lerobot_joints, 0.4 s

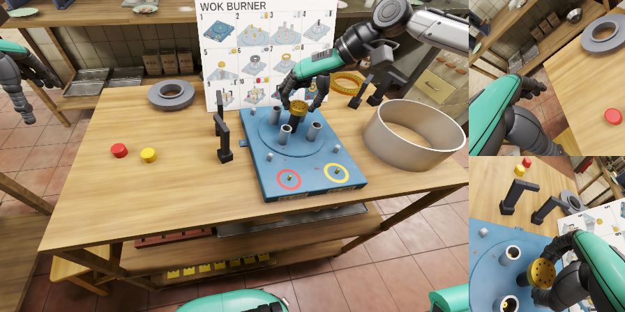R joints 102 68 -91 96 114 -63 -41, 526 -251 119, 0 -1 -100, 43 90 -1, 43, tips 15 17 124, 24 75 126, 6 74 126, -10 42 56, -22 41 51. L joints 99 72 -78 111 71 -73 41, 542 298 178, 0 0 -100, -100 -2 0, 96, tips 15 12 123, 21 -106 124, 4 -106 125, -13 -107 122, -28 -104 102. Torso joints 221. Base. Head -10 42. Camera 146 -14 425, 62 -13 -78, -17 -99 3
{"right_j1.pos": 101.7, "right_j2.pos": 67.7, "right_j3.pos": -90.8, "right_j4.pos": 96.3, "right_j5.pos": 114.1, "right_j6.pos": -62.5, "right_j7.pos": -41.1, "right_grip.pos": 44, "right_thumb_x.pos": 15.3, "right_thumb_y.pos": 16.7, "right_thumb_z.pos": 124.1, "right_index_x.pos": 23.9, "right_index_y.pos": 74.9, "right_index_z.pos": 126.1, "right_middle_x.pos": 6.1, "right_middle_y.pos": 73.9, "right_middle_z.pos": 125.5, "right_ring_x.pos": -10.1, "right_ring_y.pos": 42.2, "right_ring_z.pos": 56.3, "right_little_x.pos": -21.9, "right_little_y.pos": 41.3, "right_little_z.pos": 51.1, "left_j1.pos": 99.5, "left_j2.pos": 72.3, "left_j3.pos": -78.2, "left_j4.pos": 110.8, "left_j5.pos": 71.0, "left_j6.pos": -73.0, "left_j7.pos": 41.1, "left_grip.pos": 100, "left_thumb_x.pos": 15.1, "left_thumb_y.pos": 12.0, "left_thumb_z.pos": 123.1, "left_index_x.pos": 21.1, "left_index_y.pos": -105.7, "left_index_z.pos": 124.2, "left_middle_x.pos": 4.0, "left_middle_y.pos": -106.2, "left_middle_z.pos": 125.3, "left_ring_x.pos": -12.5, "left_ring_y.pos": -106.9, "left_ring_z.pos": 121.6, "left_little_x.pos": -28.1, "left_little_y.pos": -104.4, "left_little_z.pos": 102.2, "t1.pos": 221.5, "forward.pos": 0.0, "left.pos": 0.0, "turn_left.pos": 0.0, "pan.pos": -9.8, "tilt.pos": 42.5}

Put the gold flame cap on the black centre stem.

{"right_j1.pos": 103.1, "right_j2.pos": 68.7, "right_j3.pos": -89.3, "right_j4.pos": 96.4, "right_j5.pos": 114.8, "right_j6.pos": -65.3, "right_j7.pos": -40.7, "right_grip.pos": 53, "right_thumb_x.pos": 15.2, "right_thumb_y.pos": 12.7, "right_thumb_z.pos": 124.1, "right_index_x.pos": 23.9, "right_index_y.pos": 80.5, "right_index_z.pos": 125.4, "right_middle_x.pos": 6.1, "right_middle_y.pos": 80.0, "right_middle_z.pos": 125.0, "right_ring_x.pos": -10.5, "right_ring_y.pos": 41.7, "right_ring_z.pos": 56.9, "right_little_x.pos": -21.3, "right_little_y.pos": 40.9, "right_little_z.pos": 51.4, "left_j1.pos": 99.5, "left_j2.pos": 72.4, "left_j3.pos": -78.2, "left_j4.pos": 110.9, "left_j5.pos": 71.0, "left_j6.pos": -73.0, "left_j7.pos": 41.1, "left_grip.pos": 100, "left_thumb_x.pos": 15.1, "left_thumb_y.pos": 12.0, "left_thumb_z.pos": 123.1, "left_index_x.pos": 21.1, "left_index_y.pos": -105.7, "left_index_z.pos": 124.2, "left_middle_x.pos": 4.0, "left_middle_y.pos": -106.2, "left_middle_z.pos": 125.3, "left_ring_x.pos": -12.5, "left_ring_y.pos": -106.9, "left_ring_z.pos": 121.6, "left_little_x.pos": -28.1, "left_little_y.pos": -104.4, "left_little_z.pos": 102.2, "t1.pos": 221.5, "forward.pos": -0.1, "left.pos": 0.0, "turn_left.pos": 0.0, "pan.pos": -9.8, "tilt.pos": 42.5}
